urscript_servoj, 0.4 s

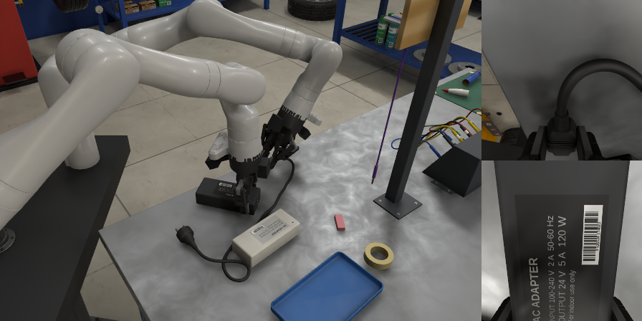R joints 37 56 -7 59 9 64 119, 559 73 25, 6 -2 -100, 28 96 0, 64. L joints -4 70 -16 36 -5 101 -39, 615 227 29, -46 -30 -84, 56 -83 0, 27. Camera 549 -684 730, -1 79 -61, 100 1 0
servoj([0.6515, 0.9701, -0.1174, 1.0344, 0.1636, 1.1132, 2.0746]) # right
rq_move(63) # right
servoj([-0.0637, 1.2268, -0.2862, 0.6347, -0.0881, 1.7549, -0.6856]) # left
rq_move(176) # left

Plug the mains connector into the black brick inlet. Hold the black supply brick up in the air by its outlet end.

servoj([0.6376, 0.9271, -0.1201, 1.0446, 0.1559, 1.1324, 2.0606]) # right
rq_move(102) # right
servoj([-0.0680, 1.1776, -0.2899, 0.6547, -0.0998, 1.7674, -0.7061]) # left
rq_move(216) # left
